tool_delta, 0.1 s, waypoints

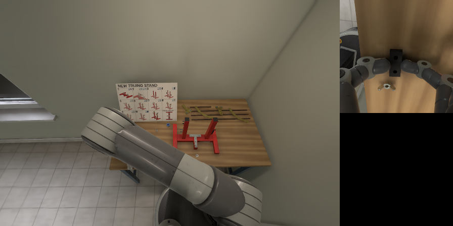R -245 976 280, 0 100 0, -6 0 100, 16, tips 0 -22 159, 30 121 160, 0 17 161, -30 125 157. Base. Camera 981, 0 83 55, 100 0 0

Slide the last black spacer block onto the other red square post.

R500500500500500500485t500502498i500501499m500495497r500495504 B500500500
